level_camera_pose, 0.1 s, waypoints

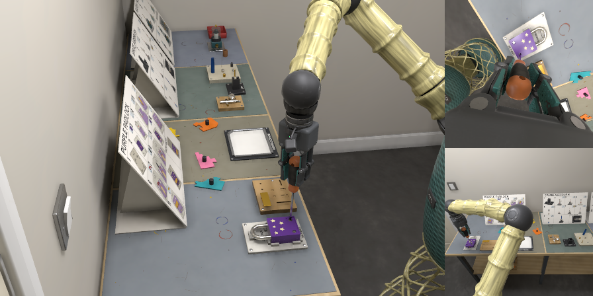R 176 739 983, 2 100 0, -79 1 61, 30. Base. Camera 930, 0 56 83, 100 1 0
R544685496502600500421501561030 B500500500

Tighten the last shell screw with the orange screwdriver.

R544686495502600499497501600021
